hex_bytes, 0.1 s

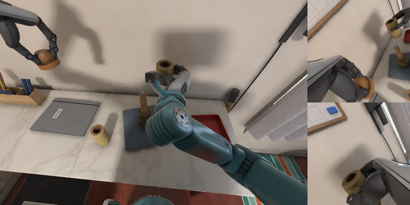R 35 255 345, -44 26 86, 89 0 45, 47, tips 14 15 124, 21 76 125, 4 78 125. L -291 180 314, 0 100 0, -49 0 -87, 26, tips 15 -26 124, 21 -65 124, 4 -69 125. Base. Head 5 50. Camera 581, 0 77 64, 100 0 0

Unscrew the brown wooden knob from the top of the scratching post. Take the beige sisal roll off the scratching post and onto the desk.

6FD89082B76380582CAA6800800800800800800800800800800800800800800800E21800800800800800800800800800800800800800800
